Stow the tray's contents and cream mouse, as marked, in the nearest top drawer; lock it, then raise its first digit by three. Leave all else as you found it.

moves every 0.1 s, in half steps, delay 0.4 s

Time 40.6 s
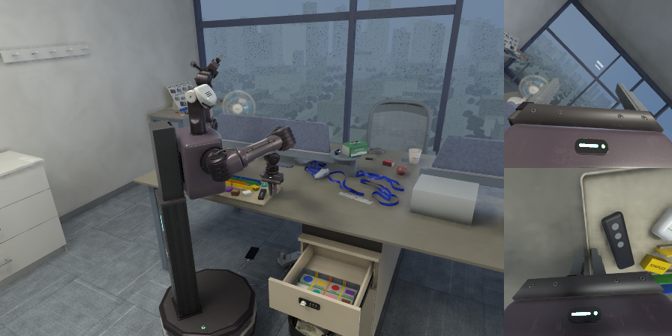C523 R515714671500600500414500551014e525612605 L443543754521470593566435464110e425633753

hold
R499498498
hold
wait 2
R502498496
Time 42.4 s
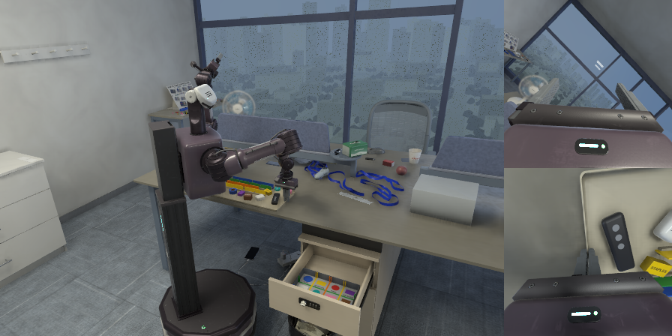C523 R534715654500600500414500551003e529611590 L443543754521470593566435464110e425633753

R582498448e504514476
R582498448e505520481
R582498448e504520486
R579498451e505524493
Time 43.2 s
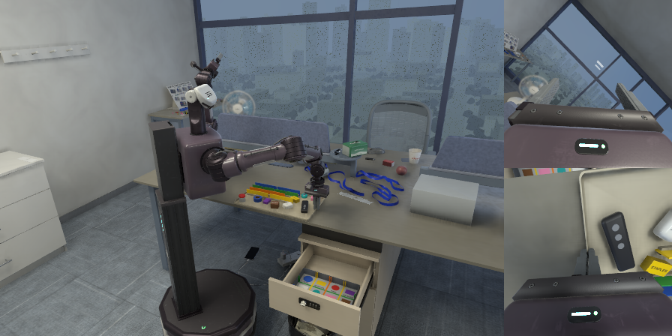C523 R569715630500600500413500550003e531613574 L443543754521470593566435464110e425633753

R509498492
hold
hold
hold
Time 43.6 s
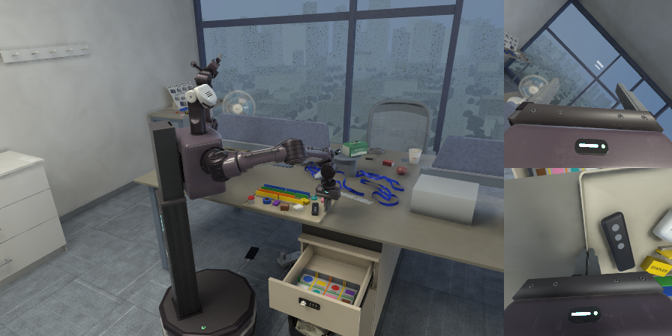C523 R579715624500600500414500551003e531616573 L443543754521470593566435464110e425633753

B502497500
B509487500
B519475500
B527464501
B531458500
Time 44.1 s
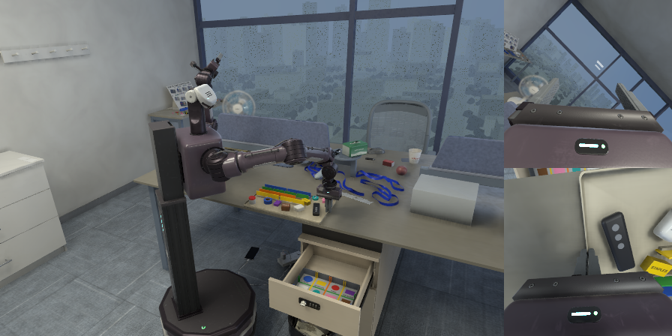C523 R580715624500600500414500551003e532616574 L443543754521470593566435464110e425633753

B531458500
B527464500
B520473500
B511486500
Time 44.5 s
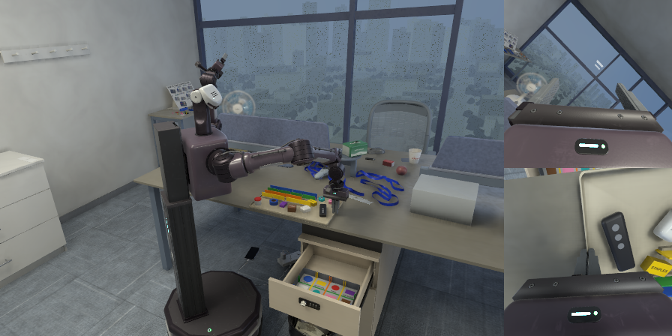C523 R590714618500600500414500551003e542617568 L453543748521470593566435464110e435633747

hold
hold
hold
hold
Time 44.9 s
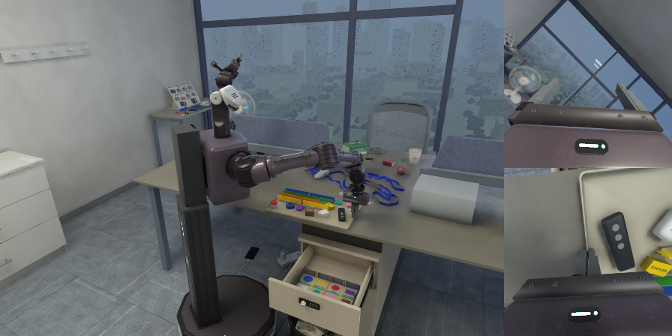C523 R607715608499600500414499551003e560616557 L471543738521470593567435464110e453633737

hold
hold
hold
hold
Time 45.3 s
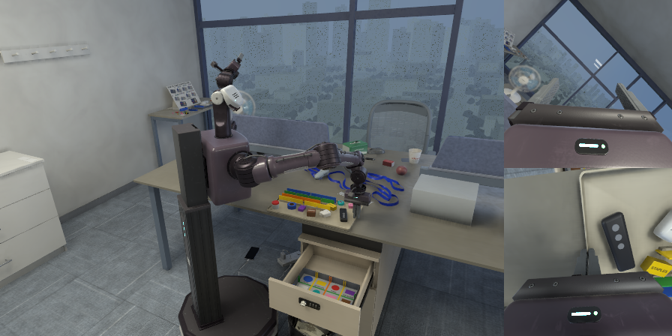C523 R609714607500600500414501551003e561616557 L472543738521470593566434464110e454633737

R499498498500500500511
hold
hold
hold
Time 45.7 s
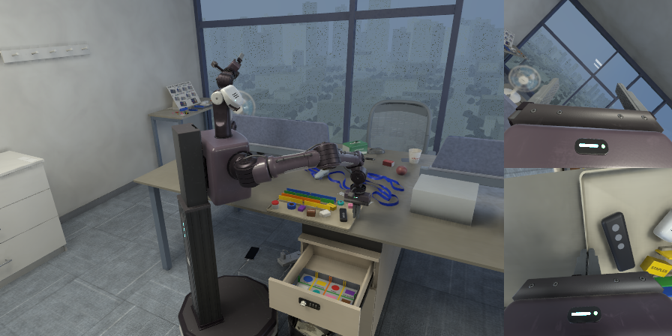C523 R609715607500600500414500551003e561616557 L472543737521470593566435464110e454633737

hold
hold
R496492498
R496482498
R499462498
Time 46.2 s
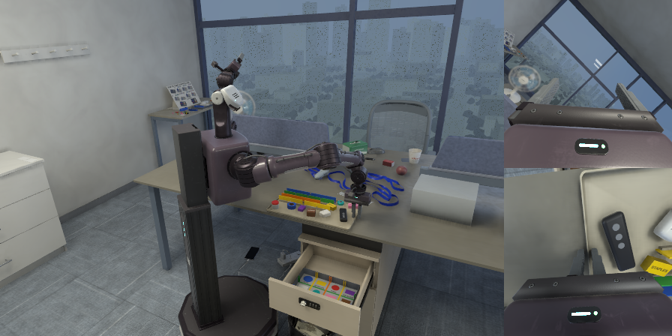C523 R609714607500600500414500551014e561616557 L473543737521470593566435464110e454633737

R499436498
R492432506500494500514
R480450519500482500500
R470472533500472500500
R466486541500466500500
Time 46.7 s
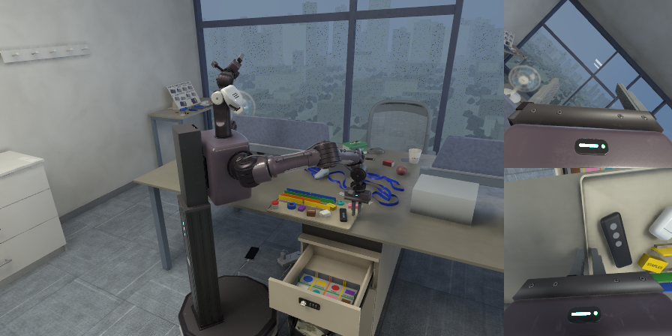C523 R609710607500600500414500551014e560614556 L473543737521470593566435464110e454633737

R465494542500466500500e496484529
R463496543500464500500e496486529
R462496542500464500500
R463496541500464500500
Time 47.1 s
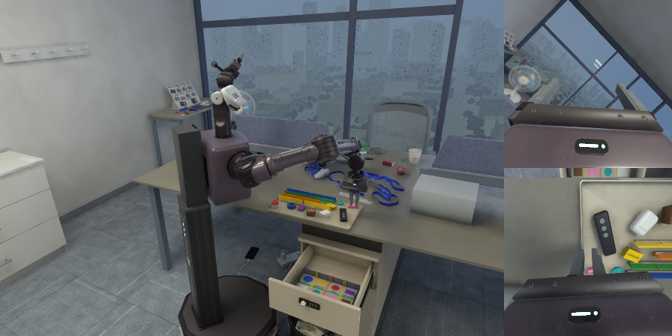C523 R605699612500600500408500540014e559608557 L472543737521470593566435464110e454633737

R465496542500466500500
R465496542501466502500
R462496542501464502500
R463496541500464500500
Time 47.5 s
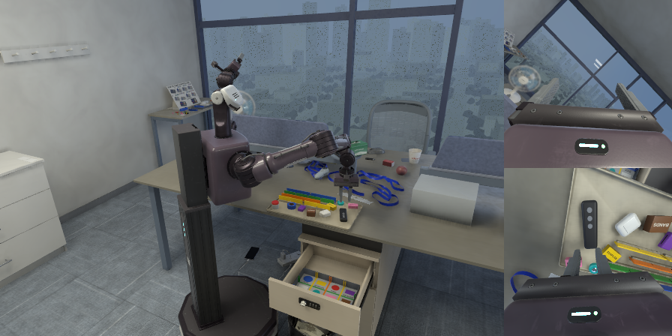C523 R597698622500600500401500513028e558605562 L472543738521470593566435464110e454633737

R465496542502464499500
R463496543502464499500e489490537
R463496541500466500500e488490541
R463496541500466500500e489494540
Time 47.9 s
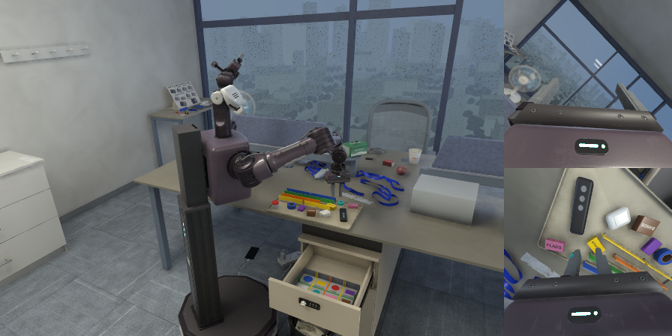C523 R589697631500600500401500485028e557604568 L472543738521470593566435464110e454633737

R465496542500464500500e488494539
R465496542500464500500e486496540
R465496542501464502500e485496538
R463496541501464502500
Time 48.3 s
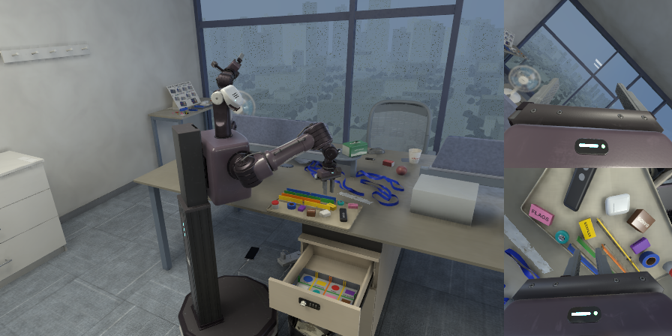C523 R581697641500600500409500459028e555601575 L472543738521470593566435464110e454633737

R465496539500466500500
R463496541502466499500
R470498535502470499500
R476504525500476500500
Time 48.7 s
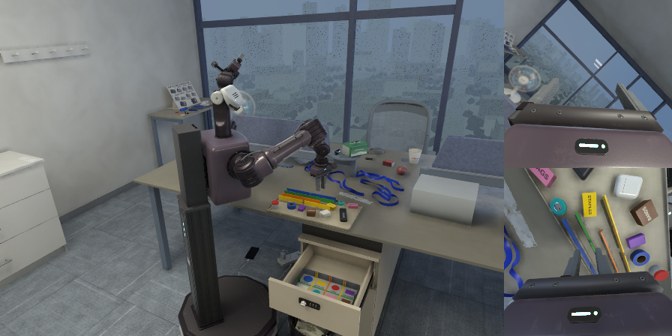C523 R574696650500600500422500438028e552600583 L472543738521470593566435464110e454633737

R486512514500484500500
R492518506
R496516501
hold
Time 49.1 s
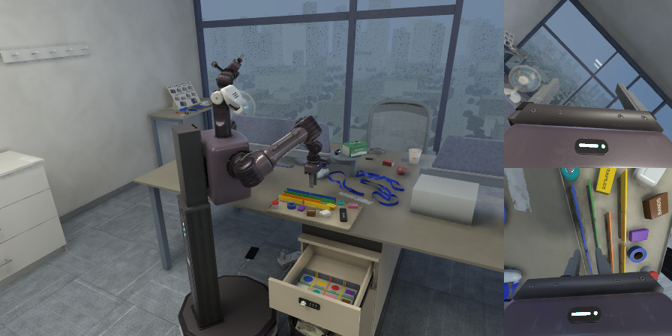C523 R566696660500600500443500418028e548599591 L472543738521470593566435464110e454633737

hold
hold
hold
hold
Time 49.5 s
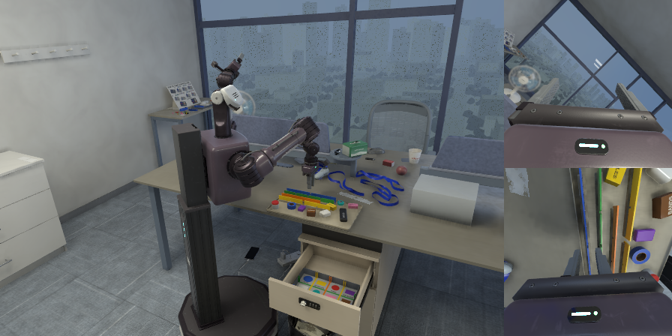C523 R564699663500600500449500414028e547601594 L472543738521470593566435464110e454633737

hold
R499500496
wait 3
R499504498500500500488
R499514498
R499526498
R499536498
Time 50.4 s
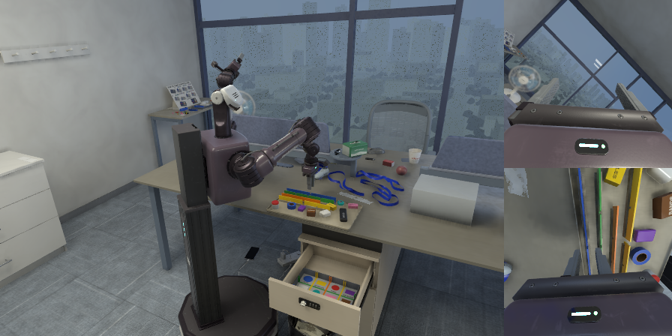C523 R564700663500600500449500414028e547601594 L472543738521470593566435464110e454633737

R499536498
R499530498
R497522497
R497516497
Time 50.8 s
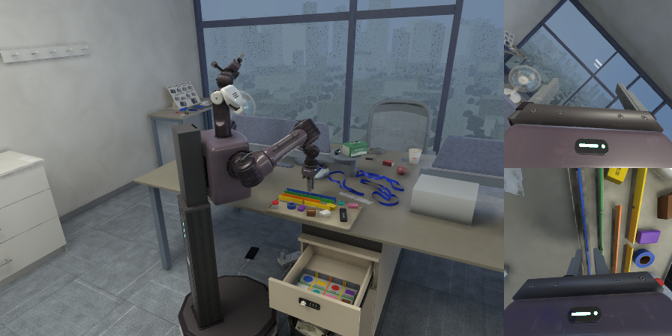C523 R564704663500600500449500414016e548603595 L472543738521470593566435464110e454633737

R499508498
hold
hold
R500498497500498500484
